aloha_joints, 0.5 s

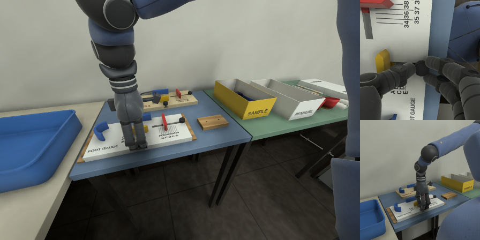R joints 139 14 -99 128 -60 38 23, 443 92 44, 0 1 -100, -99 -13 0, 13, tips 0 -19 175, 15 17 177, -15 17 177. Torso joints 303. Base. Camera 141 -12 335, 80 -9 -59, -11 -99 0
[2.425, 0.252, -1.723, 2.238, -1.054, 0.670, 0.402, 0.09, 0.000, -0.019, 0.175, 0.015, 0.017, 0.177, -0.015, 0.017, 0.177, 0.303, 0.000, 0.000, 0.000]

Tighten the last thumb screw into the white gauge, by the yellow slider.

[2.383, 0.258, -1.676, 2.240, -1.120, 0.667, 1.330, 0.00, 0.000, -0.004, 0.169, 0.015, 0.007, 0.174, -0.015, 0.006, 0.173, 0.304, 0.000, 0.000, 0.000]
